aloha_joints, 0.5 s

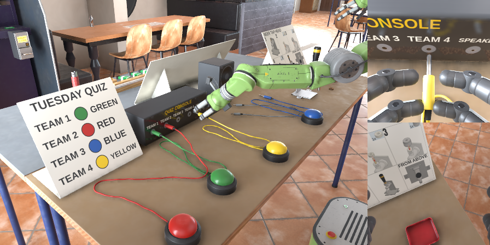R joints 52 -14 70 91 151 132 -153, 437 -521 356, 64 -30 -70, -43 -90 0, 126, tips 18 -74 147, 18 74 147, -18 74 147, -18 -74 147. L joints 39 11 45 33 50 -66 58, 642 504 66, 69 -1 -72, -1 -100 0, 19, tips 18 17 130, 18 -18 131, -18 -12 131, -18 12 131. Torso joints 737. Base. Camera 16 1352 546, 58 -68 -44, -76 -65 0
[0.673, 0.188, 0.784, 0.574, 0.869, -1.151, 1.019, 0.15, 0.018, 0.017, 0.130, 0.018, -0.018, 0.131, -0.018, -0.012, 0.131, -0.018, 0.012, 0.131, 0.908, -0.241, 1.225, 1.588, 2.636, 2.303, -2.664, 1.00, 0.018, -0.074, 0.147, 0.018, 0.074, 0.147, -0.018, 0.074, 0.147, -0.018, -0.074, 0.147, 0.737, 0.000, 0.000, 0.000]

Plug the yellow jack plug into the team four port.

[0.654, 0.303, 0.675, 0.502, 0.865, -1.084, 0.970, 0.15, 0.018, 0.018, 0.130, 0.018, -0.017, 0.131, -0.018, -0.001, 0.125, -0.018, 0.001, 0.125, 0.909, -0.242, 1.225, 1.589, 2.637, 2.303, -2.664, 1.00, 0.018, -0.074, 0.147, 0.018, 0.074, 0.147, -0.018, 0.074, 0.147, -0.018, -0.074, 0.147, 0.737, 0.000, 0.000, 0.000]
